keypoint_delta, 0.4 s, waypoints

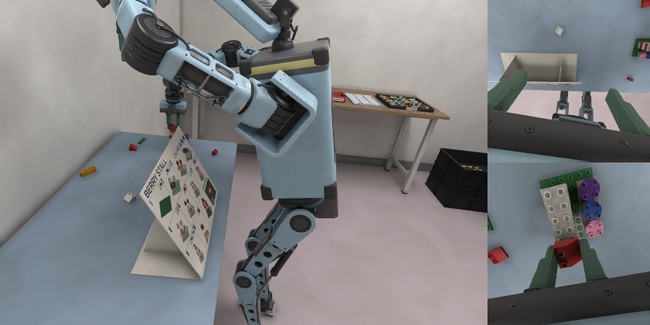R -275 563 1340, 0 100 0, 100 0 0, 31. L -302 181 957, 0 100 0, 23 0 97, 110. Base. Camera 681, 5 47 88, 100 -9 0

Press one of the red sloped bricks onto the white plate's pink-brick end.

R500502500529499501468499501 L500500500 B500500500
